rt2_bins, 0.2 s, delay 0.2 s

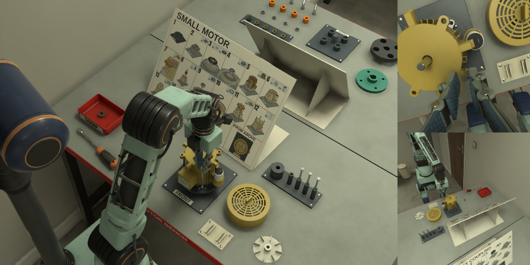R 424 95 179, 0 0 -100, 1 -100 0, 16. Base. Camera -235 -498 1458, 45 42 -78, 69 -72 1

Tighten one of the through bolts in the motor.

0 128 128 128 128 128 214 225 128 128 128
